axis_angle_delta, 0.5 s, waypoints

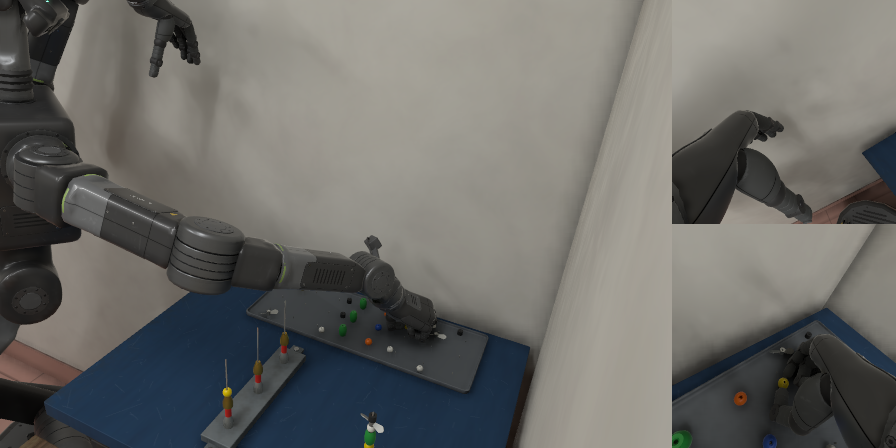R 610 -520 0, 16 27 -95, 87 -49 0, 6, tips 17 32 106, 18 62 108, 6 44 74, -10 40 66, -22 39 60. L 299 -96 468, 1 10 -99, -85 -52 -6, 96, tips 15 12 123, 21 -106 124, 4 -106 125, -13 -107 122, -28 -104 102. Base. Camera -30 -1172 693, 50 74 -45, 84 -54 6

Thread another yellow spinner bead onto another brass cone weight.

right position: -0.3 -0.1 0.8; gripper: 0.1; thumb: 0.0 0.1 -0.1; index: 0.1 -0.5 -0.1; middle: 0.0 0.0 -0.1; ring: 0.0 0.0 0.0; little: 0.0 0.0 0.0
left position: 0.0 0.0 0.0
base: 0.0 0.0 0.0
